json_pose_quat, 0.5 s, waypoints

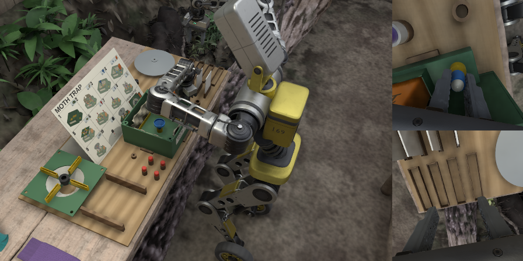R 446 -364 217, 0 0 -100, 100 1 0, 55. L 373 -86 81, 0 0 -100, -87 49 0, 19. Base. Camera -113 1003 1289, 24 -60 -76, -92 -40 3
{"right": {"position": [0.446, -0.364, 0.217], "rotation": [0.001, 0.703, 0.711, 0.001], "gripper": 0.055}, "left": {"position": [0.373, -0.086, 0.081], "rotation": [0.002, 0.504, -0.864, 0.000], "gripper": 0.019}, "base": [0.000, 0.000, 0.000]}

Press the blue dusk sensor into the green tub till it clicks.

{"left": {"position": [0.373, -0.086, 0.059], "rotation": [0.002, 0.504, -0.864, 0.001], "gripper": 0.000}}
